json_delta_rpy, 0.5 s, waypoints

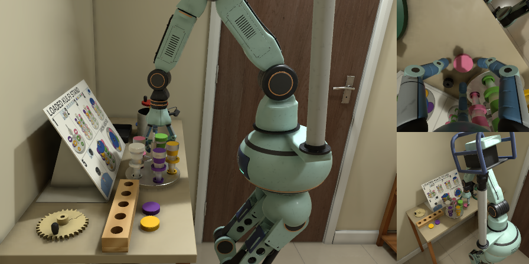R 376 -44 850, 0 0 -100, -22 98 0, 62, tips 0 -39 147, 34 20 147, -34 20 147. Base. Camera 349 1044 1292, -10 -94 -33, -99 9 7

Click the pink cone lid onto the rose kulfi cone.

{"arm": {"position": {"x": -0.6, "y": 1.5, "z": -34.3}, "thumb": {"thumb_x": 0.0, "thumb_y": -0.7, "thumb_z": -0.5}, "index": {"index_x": 0.0, "index_y": -0.1, "index_z": -0.4}, "middle": {"middle_x": 0.1, "middle_y": -0.1, "middle_z": 0.1}}}
